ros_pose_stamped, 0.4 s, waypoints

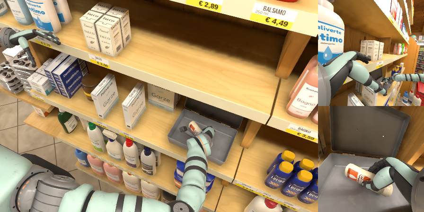R 538 -469 43, 32 39 -86, 84 -54 7, 23, tips 14 20 105, 18 55 105, 4 55 105. L 363 41 424, -20 -87 -45, -83 39 -39, 81, tips 13 10 103, 18 -89 104, 3 -89 105. Camera -47 -558 948, 56 27 -79, 44 -90 0
right_pose: {position: {x: 0.5378, y: -0.4686, z: 0.0428}, orientation: {x: -0.842, y: -0.472, z: -0.244, w: 0.093}}
right_gripper: {position: 0.0226}
right_thumb: {thumb_x: 0.0138, thumb_y: 0.0202, thumb_z: 0.1045}
right_index: {index_x: 0.0184, index_y: 0.0554, index_z: 0.1054}
right_middle: {middle_x: 0.0040, middle_y: 0.0554, middle_z: 0.1051}
left_pose: {position: {x: 0.3633, y: 0.0409, z: 0.4244}, orientation: {x: 0.367, y: -0.769, z: 0.411, w: 0.324}}
left_gripper: {position: 0.0806}
left_thumb: {thumb_x: 0.0127, thumb_y: 0.0103, thumb_z: 0.1033}
left_index: {index_x: 0.0178, index_y: -0.0890, index_z: 0.1043}
left_middle: {middle_x: 0.0034, middle_y: -0.0894, middle_z: 0.1053}

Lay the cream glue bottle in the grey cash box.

right_pose: {position: {x: 0.5379, y: -0.4682, z: 0.0300}, orientation: {x: -0.842, y: -0.473, z: -0.242, w: 0.093}}
right_gripper: {position: 0.0081}
right_thumb: {thumb_x: 0.0142, thumb_y: 0.0250, thumb_z: 0.1036}
right_index: {index_x: 0.0185, index_y: 0.0514, index_z: 0.1044}
right_middle: {middle_x: 0.0040, middle_y: 0.0542, middle_z: 0.1041}
left_pose: {position: {x: 0.3629, y: 0.0416, z: 0.4245}, orientation: {x: 0.367, y: -0.769, z: 0.412, w: 0.324}}
